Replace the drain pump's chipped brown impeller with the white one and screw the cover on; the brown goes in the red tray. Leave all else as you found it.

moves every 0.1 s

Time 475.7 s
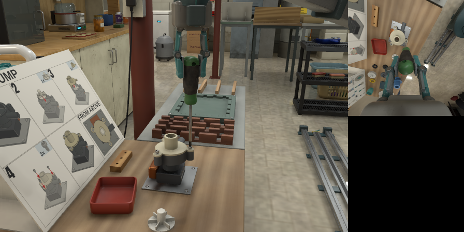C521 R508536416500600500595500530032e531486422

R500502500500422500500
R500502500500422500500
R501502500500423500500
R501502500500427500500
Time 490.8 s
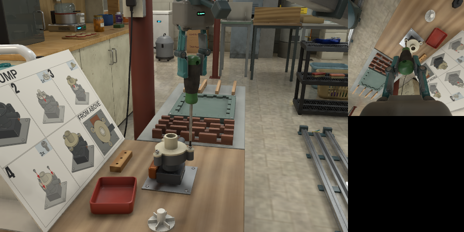C521 R509535416499600500421499439032e532486423

R499502500500422500500
R499502500500422500500
R499502500500422500500
R499502500501422500500
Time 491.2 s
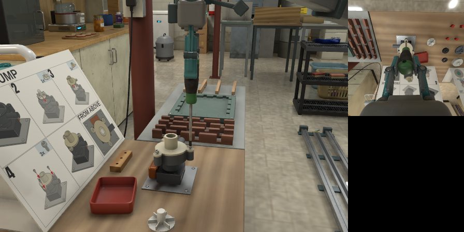C521 R508535416500600500498500400032e532486423

R499502500501422500500
R499502500501423500500
R499502500500423500500
R499502500500423500500
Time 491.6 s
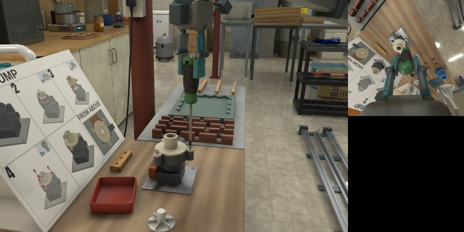C521 R508535416500600499576500436032e531486423

R499502499501422500500
R499502499501422500500
R499502499501422500500
R499502499500422500500
